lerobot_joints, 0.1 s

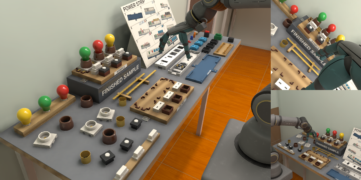R joints 16 -21 -7 125 17 43 -32, 392 -92 217, 0 0 -100, 100 0 0, 81, tips 13 -10 103, 18 89 104, 3 90 105. Torso joints 469. Base. Camera 92 645 578, 44 -71 -54, -85 -52 0
{"j1.pos": 15.7, "j2.pos": -20.9, "j3.pos": -7.3, "j4.pos": 124.6, "j5.pos": 16.6, "j6.pos": 42.8, "j7.pos": -32.2, "grip.pos": 100, "thumb_x.pos": 12.6, "thumb_y.pos": -10.3, "thumb_z.pos": 103.3, "index_x.pos": 17.8, "index_y.pos": 89.0, "index_z.pos": 104.3, "middle_x.pos": 3.4, "middle_y.pos": 89.6, "middle_z.pos": 105.3, "t1.pos": 469.0, "forward.pos": 0.0, "left.pos": 0.0, "turn_left.pos": 0.0}

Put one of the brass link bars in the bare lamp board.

{"j1.pos": 15.7, "j2.pos": -20.8, "j3.pos": -7.4, "j4.pos": 125.0, "j5.pos": 16.8, "j6.pos": 42.4, "j7.pos": -32.5, "grip.pos": 100, "thumb_x.pos": 12.6, "thumb_y.pos": -10.3, "thumb_z.pos": 103.3, "index_x.pos": 17.8, "index_y.pos": 89.0, "index_z.pos": 104.3, "middle_x.pos": 3.4, "middle_y.pos": 89.6, "middle_z.pos": 105.3, "t1.pos": 444.1, "forward.pos": 0.1, "left.pos": 0.0, "turn_left.pos": 0.0}
